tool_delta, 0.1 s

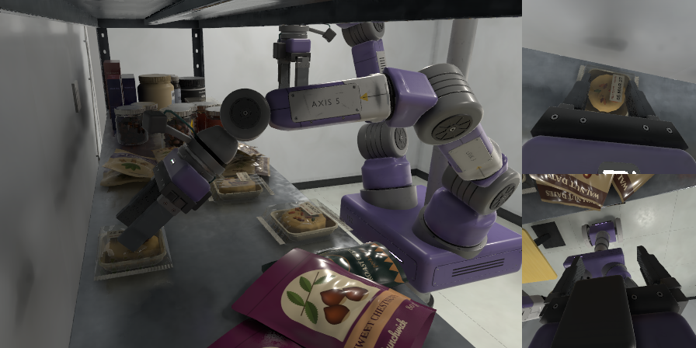R 77 137 984, 0 100 0, -32 0 95, 94. L -181 257 497, -71 65 -26, -34 0 94, 61. Camera 1549, 0 34 94, 100 -1 0

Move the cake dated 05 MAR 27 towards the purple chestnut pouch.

R500500500 L506499493501502499499
